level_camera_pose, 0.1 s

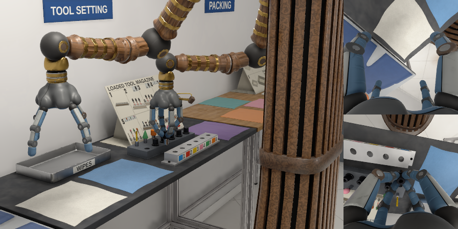R -24 531 1840, -1 100 0, -93 0 -37, 17, tips 0 -18 178, 19 -1 178, 1 18 177, -17 1 177. L -333 417 1358, 0 100 0, 55 0 84, 195, tips 0 110 179, 110 0 179, 0 -110 179, -110 0 179. Base. Camera 648, 0 24 97, 100 0 0
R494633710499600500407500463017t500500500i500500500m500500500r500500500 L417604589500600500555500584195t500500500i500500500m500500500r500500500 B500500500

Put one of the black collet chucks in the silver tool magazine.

R498633708500600500407500463002t501524485i464503474m497466476r533496476
